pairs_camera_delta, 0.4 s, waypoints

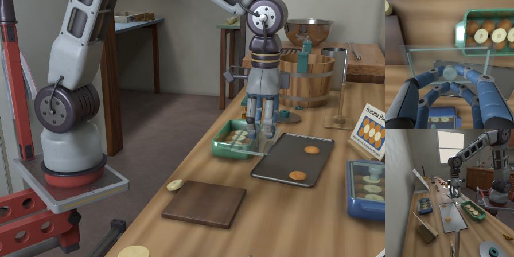R 155 8 950, 1 94 33, 33 -32 89, 14, tips 18 -14 145, 18 15 146, -18 6 143, -18 -5 143. Base. Camera 422, -1 -94 -34

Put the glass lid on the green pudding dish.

position x=-14 y=-34 z=+94 rotation rx=+0.1 ry=-0.5 rz=-0.4 grip=-13 thumb thumb_x=+0 thumb_y=+11 thumb_z=-4 index index_x=+0 index_y=-16 index_z=-7 middle middle_x=+0 middle_y=-8 middle_z=-4 ring ring_x=+0 ring_y=+9 ring_z=-5 | base forward=+0 left=+0 turn_left=+0.0
